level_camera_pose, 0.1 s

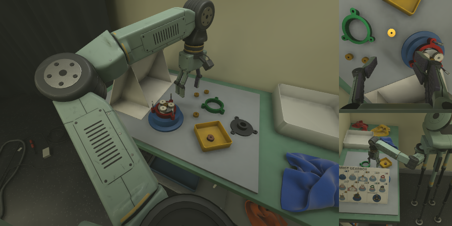R 79 315 459, 0 100 0, -80 0 -60, 81. Base. Head 18 45. Camera 459, 0 71 71, 100 0 0
R520579365500600500420500440081 B500500500 E500500

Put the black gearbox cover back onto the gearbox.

R532585368500600500430500428118
